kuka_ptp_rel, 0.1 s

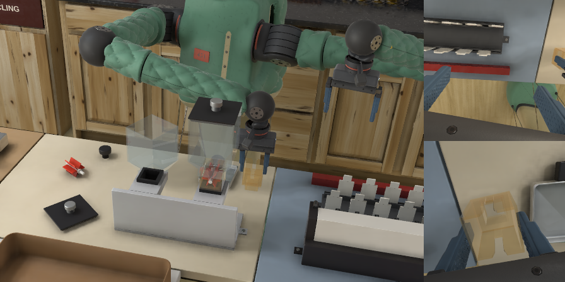R joints 103 -2 -100 97 -79 78 -95, 584 308 70, 0 0 -100, 21 -98 0, 57. L joints 130 82 -103 113 106 -112 34, 573 551 313, 0 0 -100, 0 -100 0, 110. Torso joints 496. Camera 1925 662 1012, -80 -29 -53, -36 93 4

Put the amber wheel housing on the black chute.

R: PTP_REL {A1 0.16, A2 0.06, A3 0.18, A4 0.00, A5 0.17, A6 0.17, A7 -0.05}
R: GRIP(50.6)
